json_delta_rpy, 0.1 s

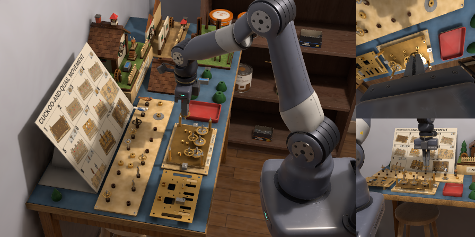R 392 -278 127, 0 0 -100, -24 -97 0, 5. Camera 461 956 1160, -3 -76 -65, -100 3 0

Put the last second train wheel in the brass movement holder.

{"arm": {"position": {"x": -9.7, "y": -1.1, "z": -7.6}, "grip": 0.00}}
